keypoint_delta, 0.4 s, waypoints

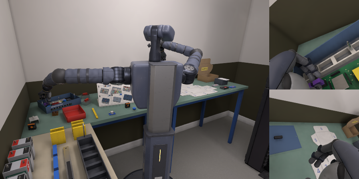R 238 218 1471, -1 100 0, 36 0 93, 29, tips 15 25 124, 24 69 125, 7 69 125, -10 40 66, -21 39 60. L -709 495 1183, -3 100 4, 78 5 -62, 13, tips 14 -33 123, 24 -61 126, 7 -61 125, -10 -42 57, -22 -41 51. Base. Camera 547, 0 31 95, 100 -1 0

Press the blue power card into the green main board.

R500500500t500500500i501500499r500500500l500500500 L509472505504501496499500504t500501502i500499500m500500500r500502505l501501506 B500500500
